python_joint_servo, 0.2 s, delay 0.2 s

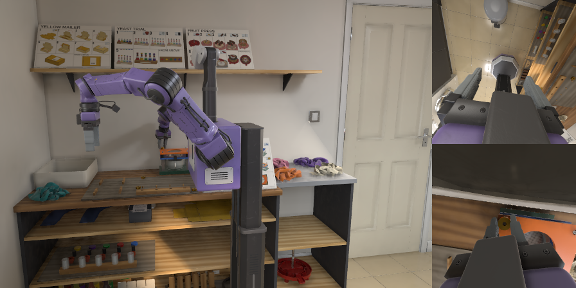R joints 126 52 -74 49 68 -65 -4, 233 -890 1014, 10 -33 -94, -95 -30 0, 28. L joints 145 19 51 84 -5 -104 77, 499 97 1208, 0 0 -100, 0 -100 0, 94. Torso joints 779. Base. Camera 272 1319 1417, -18 -97 -17, -98 18 0
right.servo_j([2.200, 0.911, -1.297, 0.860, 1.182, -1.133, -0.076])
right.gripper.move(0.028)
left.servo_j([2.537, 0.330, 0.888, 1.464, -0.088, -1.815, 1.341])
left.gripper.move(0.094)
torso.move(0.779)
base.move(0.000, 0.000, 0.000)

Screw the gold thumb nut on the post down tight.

right.servo_j([2.088, 0.882, -1.299, 0.825, 1.151, -1.163, 0.371])
right.gripper.move(0.022)
left.servo_j([2.537, 0.331, 0.888, 1.465, -0.088, -1.815, 1.341])
